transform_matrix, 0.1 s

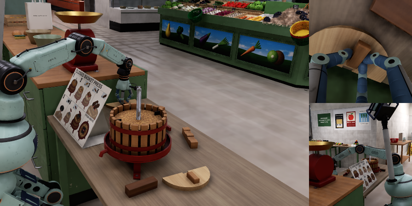R 568 324 34, -1 5 -100, -99 -11 0, 15, tips 0 -25 146, 6 9 142, -6 9 142. Base. Camera 27 -1291 701, 39 84 -37, 91 -41 4
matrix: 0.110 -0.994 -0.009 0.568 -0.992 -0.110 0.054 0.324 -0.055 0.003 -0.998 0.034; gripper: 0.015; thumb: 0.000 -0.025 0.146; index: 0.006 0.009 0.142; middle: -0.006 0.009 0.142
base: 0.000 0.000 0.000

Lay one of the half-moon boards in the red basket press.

matrix: 0.110 -0.994 -0.011 0.568 -0.992 -0.110 0.054 0.324 -0.055 0.005 -0.998 0.038; gripper: 0.001; thumb: 0.000 0.001 0.134; index: 0.000 -0.010 0.133; middle: -0.002 -0.009 0.134
